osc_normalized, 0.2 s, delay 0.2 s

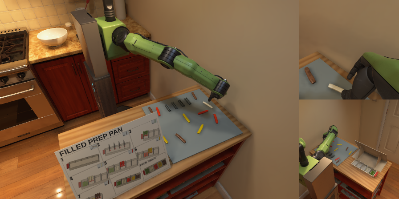R 398 -623 97, -5 28 -96, 99 17 0, 16, tips 15 25 124, 15 69 125, 6 43 74, -10 40 66. Base. Camera -310 -1093 830, 36 62 -69, 86 -51 -1

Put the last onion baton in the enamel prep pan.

[-0.001, 0.000, -0.040, 0.000, 0.000, 0.000, 0.66, 0.000, 0.000, 0.000, 0.000, 0.000, 0.000, 0.000, 0.000, 0.000, 0.000, 0.000, 0.000, 0.000, 0.000, 0.000]
